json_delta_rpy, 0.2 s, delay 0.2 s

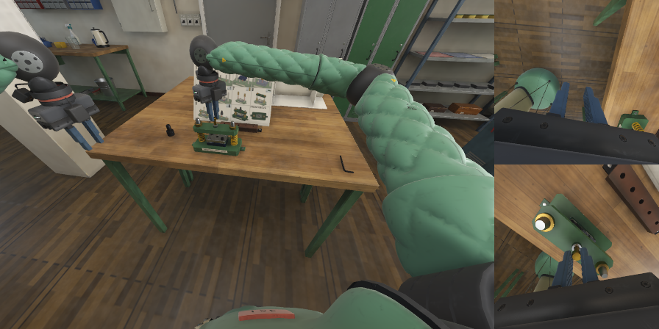R 754 -18 1008, -1 0 -100, 56 -83 0, 15. L 623 340 1031, 0 0 -100, 86 -50 0, 26. Camera 143 -15 1315, 71 -16 -69, -21 -98 0

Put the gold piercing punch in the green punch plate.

{"right": {"position": {"x": -0.1, "y": 0.1, "z": -6.0}, "grip": 0.00}}
